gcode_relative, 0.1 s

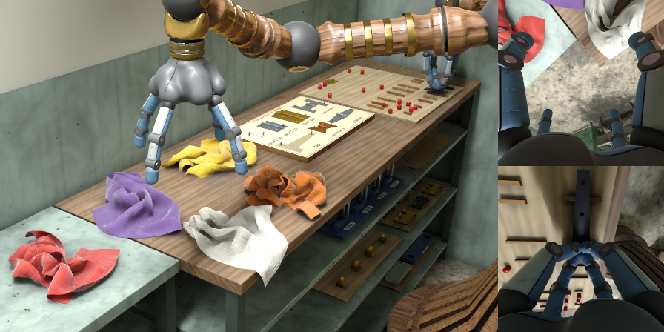R 380 -547 47, -3 0 -100, -65 76 2, 2, tips 0 -11 180, 12 0 180, 0 11 180, -12 0 180. L 520 799 260, 0 0 -100, 0 -100 0, 195, tips 0 110 179, 110 0 179, 0 -110 179, -110 0 179. Base. Camera -95 1694 746, 43 -79 -43, -87 -49 2

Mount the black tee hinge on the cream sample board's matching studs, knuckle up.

T1 G91 G1 X0.0 Y0.0 Z0.0 A0.0 B0.0 C0.0 S0.0
T1 M100 (index) -1.0 0.0 0.0
T1 M100 (middle) 0.0 -1.0 0.0
T1 M100 (ring) 1.0 0.1 0.0
